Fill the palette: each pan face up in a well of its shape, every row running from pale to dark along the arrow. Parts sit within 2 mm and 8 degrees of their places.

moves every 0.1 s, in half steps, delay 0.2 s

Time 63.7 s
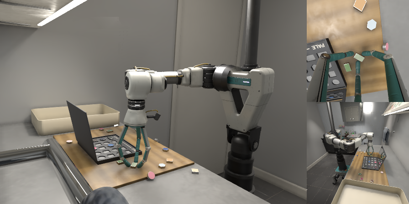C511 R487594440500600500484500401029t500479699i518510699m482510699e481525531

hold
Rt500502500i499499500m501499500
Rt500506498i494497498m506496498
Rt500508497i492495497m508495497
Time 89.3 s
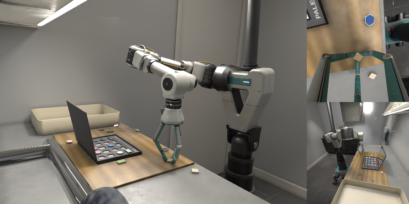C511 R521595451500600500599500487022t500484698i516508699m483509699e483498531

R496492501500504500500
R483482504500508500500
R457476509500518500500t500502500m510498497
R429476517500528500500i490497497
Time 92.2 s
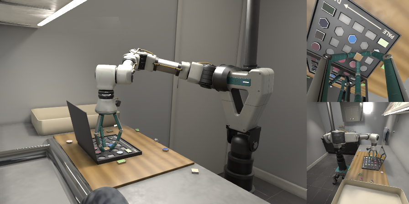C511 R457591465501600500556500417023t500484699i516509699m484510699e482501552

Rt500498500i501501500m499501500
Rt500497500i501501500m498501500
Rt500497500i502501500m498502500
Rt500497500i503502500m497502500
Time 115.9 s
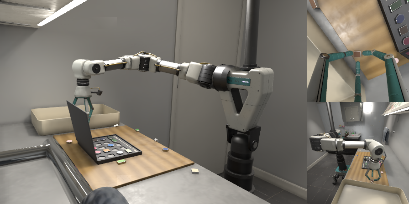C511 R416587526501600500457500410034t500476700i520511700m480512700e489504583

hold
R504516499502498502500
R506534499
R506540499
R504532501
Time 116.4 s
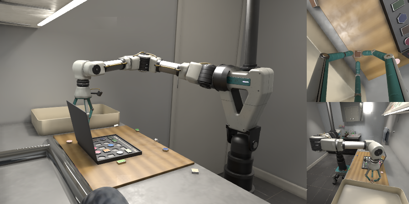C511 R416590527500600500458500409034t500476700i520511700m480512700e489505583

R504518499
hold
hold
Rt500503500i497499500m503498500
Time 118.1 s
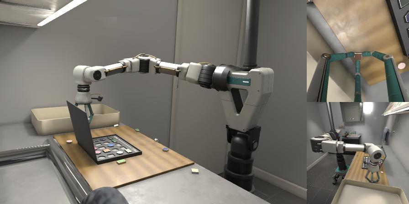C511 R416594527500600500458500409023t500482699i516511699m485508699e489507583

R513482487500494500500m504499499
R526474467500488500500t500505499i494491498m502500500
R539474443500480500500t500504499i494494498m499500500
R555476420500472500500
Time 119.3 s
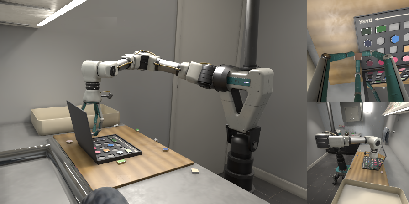C511 R437587496499600501498500400023t500482699i517510699m486508698e486501572

R533508444498484500500
R522512466
R512510482
hold
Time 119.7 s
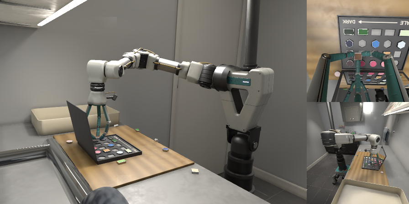C511 R444588484499600500512500401023t500482699i517510699m486508698e484500566

hold
hold
hold
R502506500500502500500
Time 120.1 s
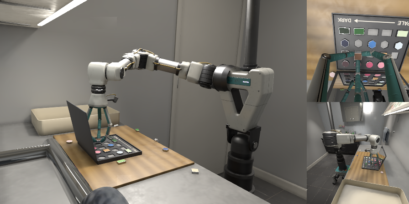C511 R445589482500600500513500401023t500482699i517510699m486508698e484501565

R500514500500506500500
R500518500
R500514498502504500500t500503499i495495498m502500500
Rt500501500i498498500m501500500
Rt500499500i501500500m499500500
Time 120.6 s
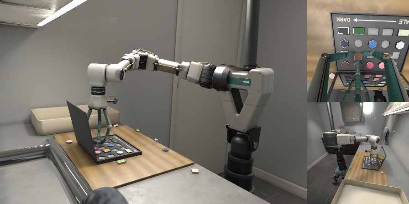C511 R444591482500600500510500401023t500482699i517510699m486508698e483502565

Rt500499500i501501500m499501500
Rt500498500i502501500m498501500
Rt500498500i503501500m498502500
Ri503501500m498501500
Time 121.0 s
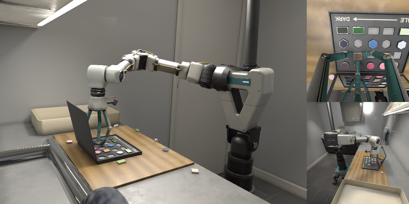C511 R444592482500600500510501400026t500480699i517510699m485508698e483502564

Ri503502500
Rm498501500
R504496501
R502494500m498501500
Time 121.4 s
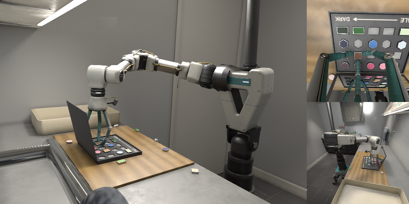C511 R444592482500600501510501400030t500478699i520512699m484509698e483502564

R502488500
R502482498
Rm499501500
Rt500499500i500499500m498501501
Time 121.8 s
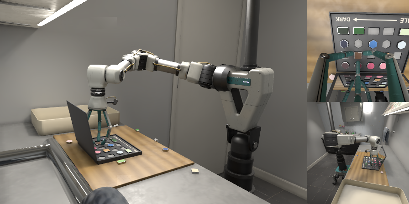C511 R444591482500600501510501400032t500478699i521512699m483510698e483502564

Rm498501501
Rm498501501
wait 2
R528494512
R549492521498500500500e510498539
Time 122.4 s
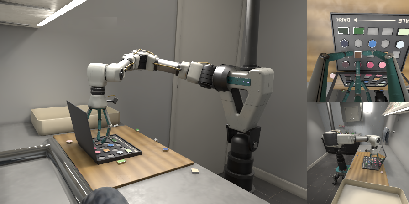C511 R444590482500600501510501400034t500477699i521512699m480511699e483501564

R549496521e510500537
R532504513e505504522
R513510505e501506506
hold
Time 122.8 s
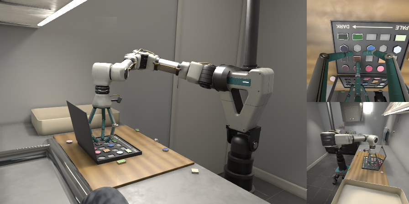C511 R450589485499600500510500400034t500477699i521512699m480512699e485501570

R504494501
R500486498
R480484487
R462488479
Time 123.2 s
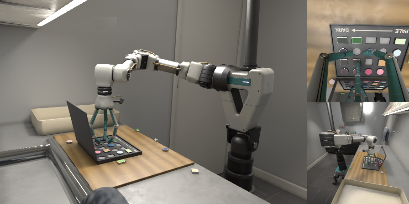C511 R451590485500600500510500400034t500477699i521512699m480512699e485501570

R466494480
R478498487
hold
hold
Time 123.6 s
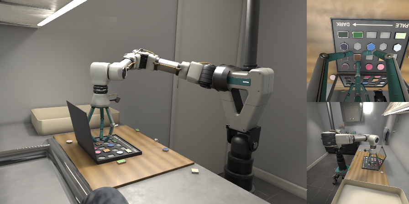C511 R446589483500600500510500400034t500477699i521512699m480512699e484501566

hold
hold
hold
R516488493
R532482487500502500500
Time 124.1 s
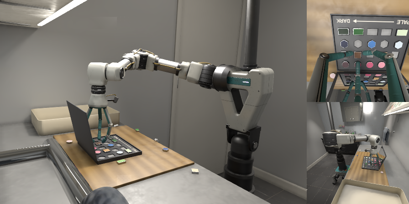C511 R445589483500600500510500400034t500477699i521512699m480512699e484501565

R559482472500504500500e501488496
R585490459500506500500e499488487
R608498448500506500500e497486477
R622504441500506500500e496488470
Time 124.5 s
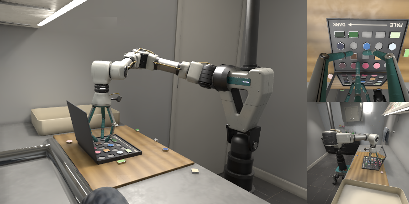C511 R452587479500600500508500400034t500477699i521512699m480512699e484499565

R628500438500506500500e496488464
R633498437500508500500e495486456
R635496436500508498500e496484446
R635496436500508498500e497480438
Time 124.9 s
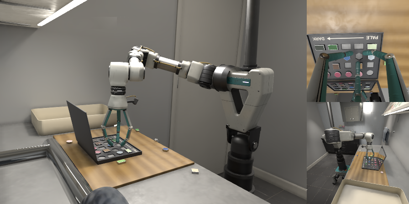C511 R472588470499600500504500400034t500477699i521512699m480512699e484496559

R635496436500508498500
R635498436500508498500
R635500436498508498500
R635504436498508498500e505488415
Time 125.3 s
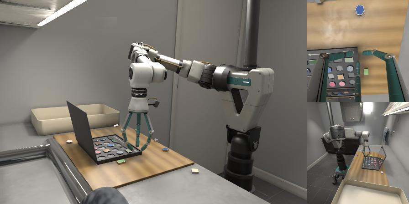C511 R493587459499600500500500400034t500477699i521512699m480512699e483493548

R635504436498508500500e508488408
R635504436500508500500e514486399
R635498438500506500500e521484394
R630496439500506498500
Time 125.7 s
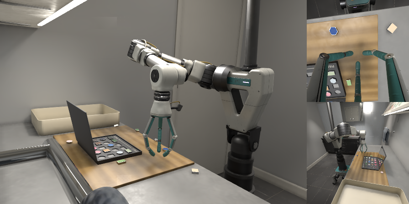C511 R515588449499600500495500400034t500477699i521511699m480512699e485490532

R619494443500506498500
R605496450498506498500
R582504463
R559512474
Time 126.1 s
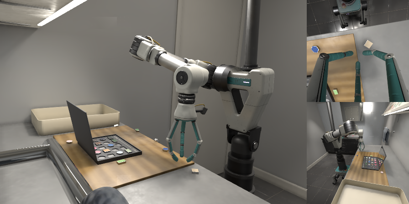C511 R534588440500600500492500400034t500477699i521511699m480512699e490488515

R536512485
hold
R507502497500500500500
hold
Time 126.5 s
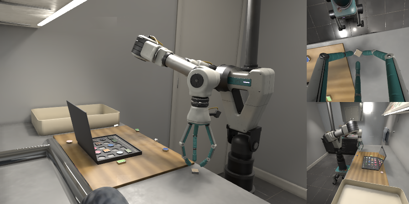C511 R542590437500600500491500400034t500477699i521511699m480512699e492489508

R502498498
hold
R502508498500502500500
R502530498e498514491
R502542498
R502540498500502500500
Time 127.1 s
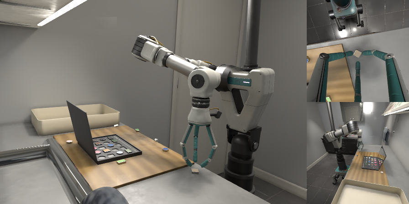C511 R542591436500600500490500400034t500477699i521511699m480512699e492490508

R502526498
R502512498
hold
hold
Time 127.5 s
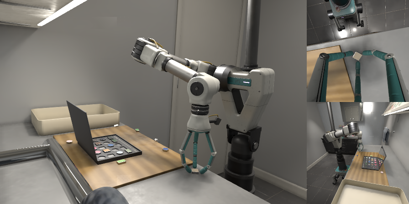C511 R542596436500600500489500401034t500477699i521511699m480512699e491492506

Rt500504500i496498500m504498500
hold
Rt500504500m504498500
Rt500501500m501499500
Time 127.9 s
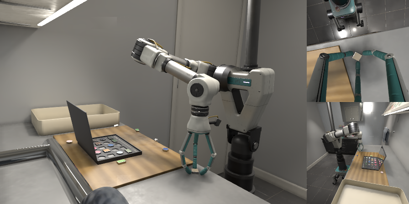C511 R542597436500600500489500401029t500479699i519510699m482511699e491493506

Rt500504499i493497498m507496498
Rt500506498i491495497m508495497
Rt500507498i491495497m509495497
hold
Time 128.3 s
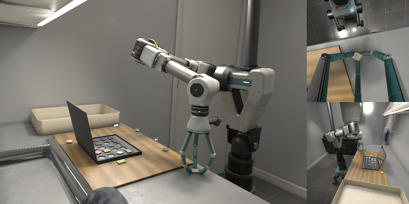C511 R542597436500600500489500401025t500481699i517509699m484509699e491493506

hold
R491486502500496502500t500505499
R474472507500492502500
R446466513500484500500
R418466521500478500500
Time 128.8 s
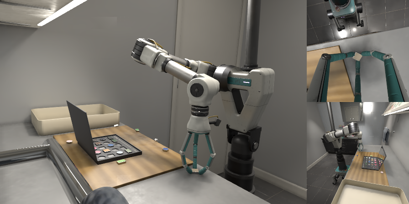C511 R541596436500600500490500400024t500482699i517509699m484509699e491492508

R392472525500472500500
R377476530500468500500e475502585
R370480533502466502500m509496498
R367484536502464502500
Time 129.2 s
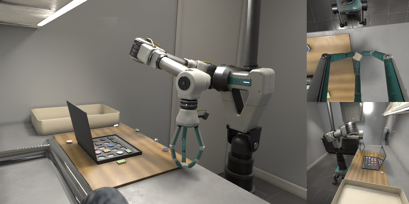C511 R527591439500600500503500400024t500482699i517509699m484509699e487492520

R365488536502462502500
R365490538500460502500
R365492536500460502500
R365492536500462502500e491514559
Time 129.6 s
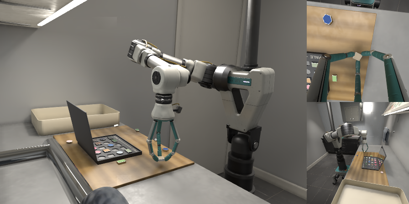C511 R505589445500600500523500403024t500482699i517509699m484509699e484494533

R367490536502464502500
R371488535502468502500i491497498m509497497
R383488529502472502500
R398492526500476502500
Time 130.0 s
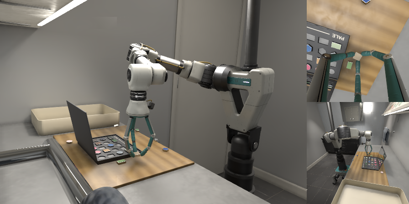C511 R486588449500600500541500409024t500482699i517509699m484509699e483496540

R424502520500482502500
R448512515
R472512508
hold
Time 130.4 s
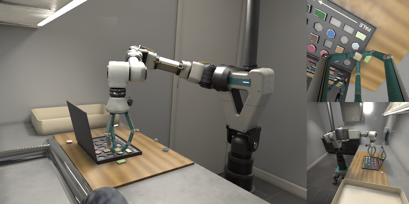C511 R467587454500600500554500416024t500483699i517509699m484510699e482499544

hold
hold
hold
R502500502
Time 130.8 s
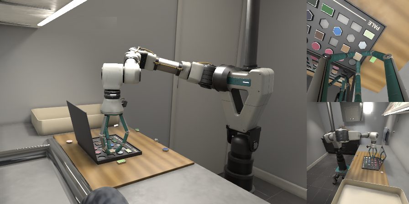C511 R464589455500600500555500416024t500483699i517509699m484510699e482500544

R499502504500502500500
R499508504
R500512502
R502512500t500504499i490497497m510496497
R502510498t500503499i492498498m507497498
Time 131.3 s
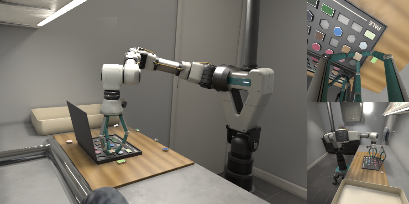C511 R463590455500600500554500416024t500483699i517509699m484510699e481500544

Rt500501499i497499499m502499499
Rt500499500i501500500m499500500
Rt500499500m499501500
Rt500498500i502501500m499501500
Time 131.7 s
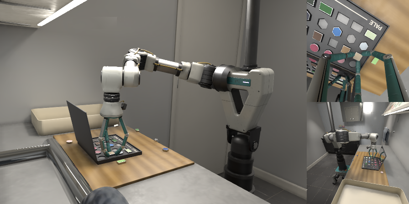C511 R463592455500600500554500416026t500482699i518510699m483510699e481501544

R502498500t500497500i502501500m498501500
Ri502502500m498502500e500498498
hold
Rm498501500
